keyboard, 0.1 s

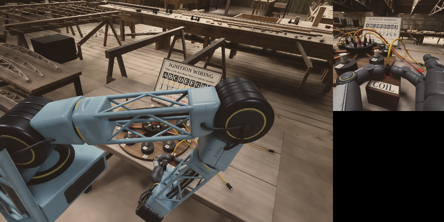R 75 683 622, 31 10 94, 95 -1 -31, 13, tips 0 -21 156, 30 99 175, 0 15 160, -30 95 176. Base. Camera 1621, 3 56 83, 100 -6 0

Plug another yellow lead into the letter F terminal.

> k4 j1 z23 index 0 3 -2 ring 0 5 -4
